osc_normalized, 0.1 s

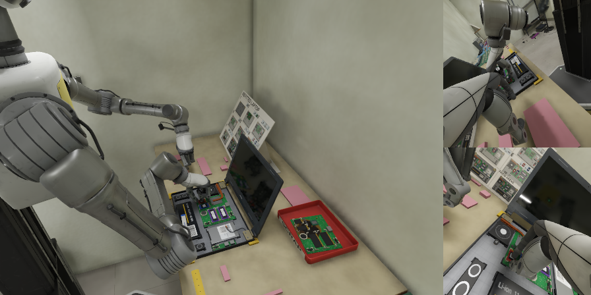R 453 46 878, 1 0 -100, 98 -22 1, 1, tips 16 34 133, 18 55 135, 7 47 80, -11 44 71. L 473 232 923, 0 0 -100, 22 98 0, 29, tips 15 -19 122, 16 -82 123, 7 -47 80, -11 -43 71. Base. Camera 153 -720 1602, 40 75 -52, 86 -50 -6

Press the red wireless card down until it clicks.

[0.001, -0.001, -0.024, 0.000, 0.000, 0.000, 0.99, 0.000, 0.000, 0.000, 0.000, 0.000, 0.000, 0.000, 0.000, 0.000, 0.000, 0.000, 0.000, 0.000, 0.000, 0.000, 0.000, 0.000, 0.000, 0.43, 0.000, 0.000, 0.000, 0.000, 0.000, 0.000, 0.000, 0.000, 0.000, 0.000, 0.000, 0.000, 0.000, 0.000, 0.000]
